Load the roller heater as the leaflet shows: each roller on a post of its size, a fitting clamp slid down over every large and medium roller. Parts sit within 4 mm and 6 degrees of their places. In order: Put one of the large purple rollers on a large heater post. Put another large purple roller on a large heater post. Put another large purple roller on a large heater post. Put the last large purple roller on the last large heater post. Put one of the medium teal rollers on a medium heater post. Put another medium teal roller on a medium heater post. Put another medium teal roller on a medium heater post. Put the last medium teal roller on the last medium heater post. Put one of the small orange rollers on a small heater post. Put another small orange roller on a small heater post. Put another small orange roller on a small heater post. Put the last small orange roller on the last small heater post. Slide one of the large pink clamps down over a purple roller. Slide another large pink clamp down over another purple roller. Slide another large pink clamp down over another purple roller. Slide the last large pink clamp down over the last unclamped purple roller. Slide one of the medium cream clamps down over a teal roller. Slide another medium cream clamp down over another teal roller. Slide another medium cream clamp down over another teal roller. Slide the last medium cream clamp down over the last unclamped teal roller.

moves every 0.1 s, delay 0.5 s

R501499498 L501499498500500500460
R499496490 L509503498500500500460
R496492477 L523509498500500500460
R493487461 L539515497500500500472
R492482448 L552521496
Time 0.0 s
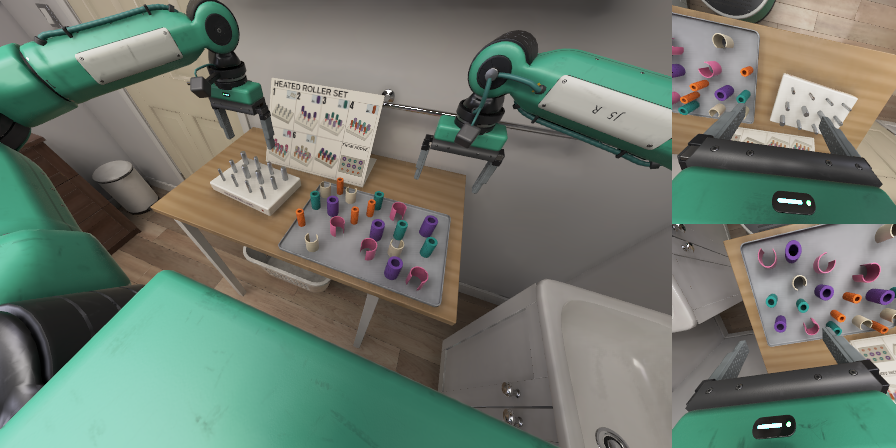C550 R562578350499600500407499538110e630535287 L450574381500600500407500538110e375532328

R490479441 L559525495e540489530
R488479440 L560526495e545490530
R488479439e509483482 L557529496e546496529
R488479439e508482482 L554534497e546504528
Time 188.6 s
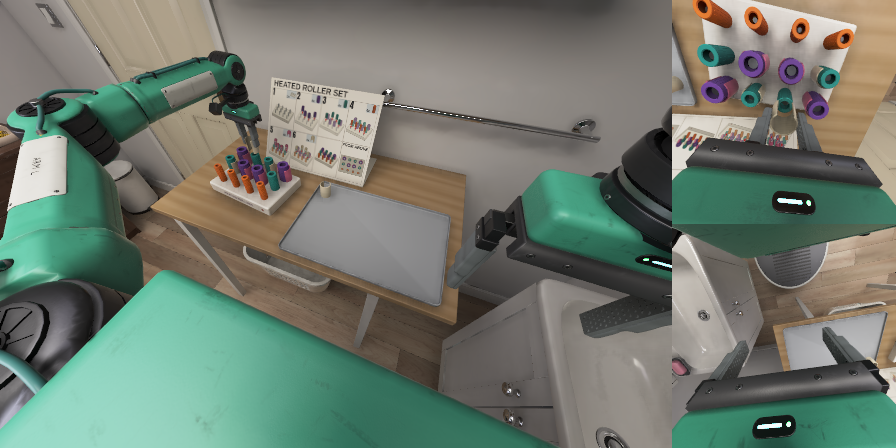C550 R548553274499600500407499538110e639511264 L430603427500600500413500549036e389548343

L500521499
L500523499
L501523499e504504502
L501518498e503504503
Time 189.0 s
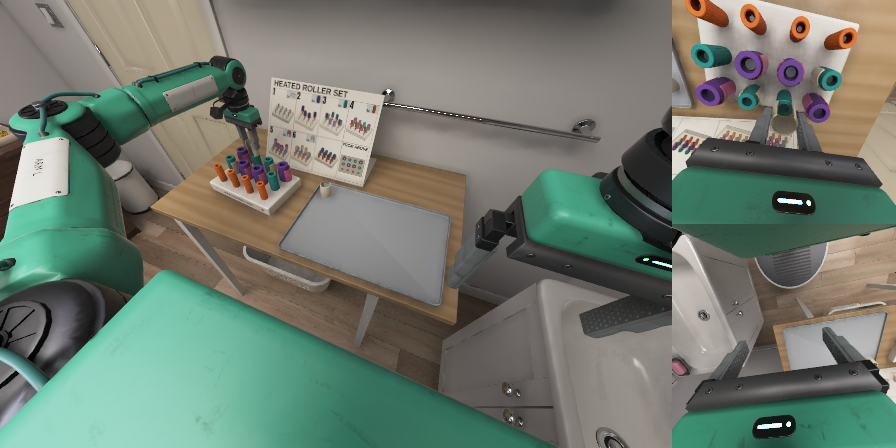C550 R548553274499600500407499538110e639511264 L430607427500600500413500549036e388549343

L501512498e504505503
L500506498
hold
L500500499
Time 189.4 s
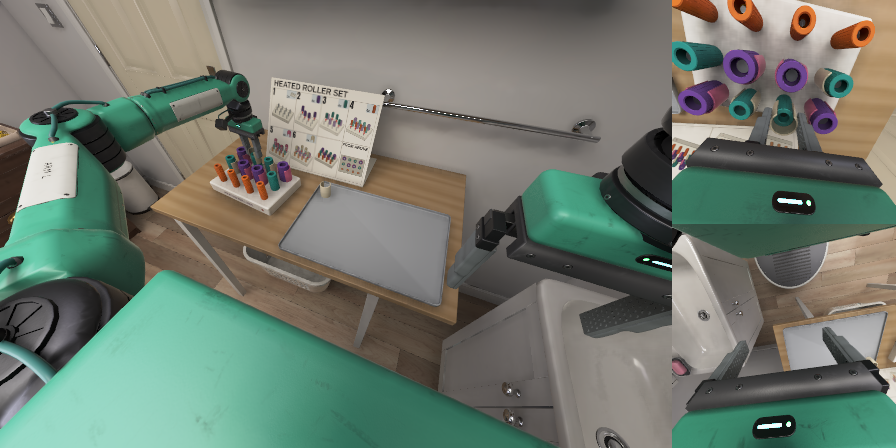C550 R548553274499600500407499538110e639511264 L430616427500600500413500549036e389552343

hold
L500500499500500500511
hold
hold
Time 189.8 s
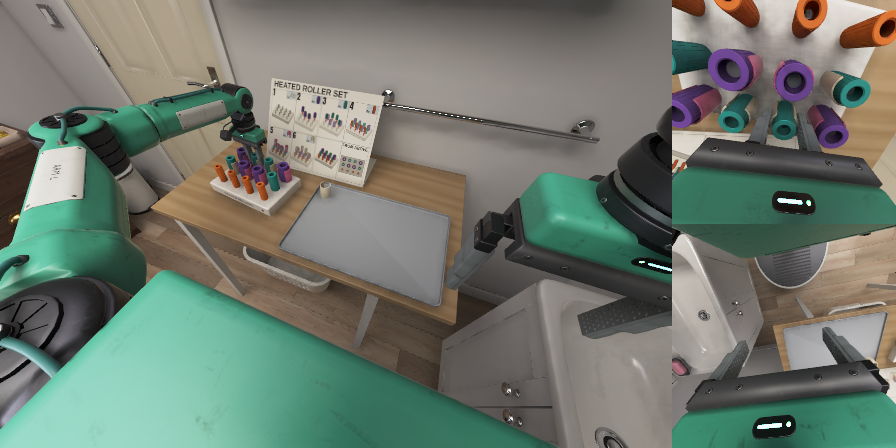C550 R548553274499600500407499538110e639511264 L430621427500600500413500549036e389553344

hold
L501496498
L501489499
L500482499
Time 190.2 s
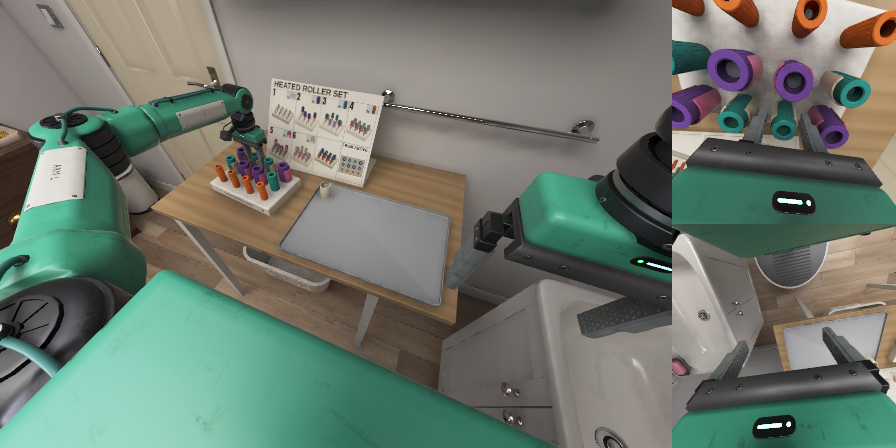C550 R548553274499600500407499538110e639511264 L430622427500600500413500549047e389554344

L500474499
L504468497
L519469491500499500500
L535475484500497500500e507488504
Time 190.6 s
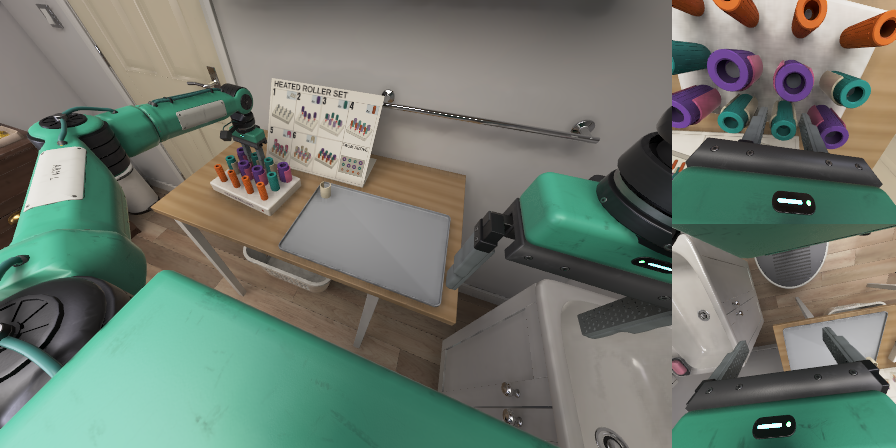C550 R548553274499600500407499538110e639511264 L430621426500600500413500549047e389554343

L546486480500495501500
L552495478500494500500
L554502477499493500500
L554504476499493500500
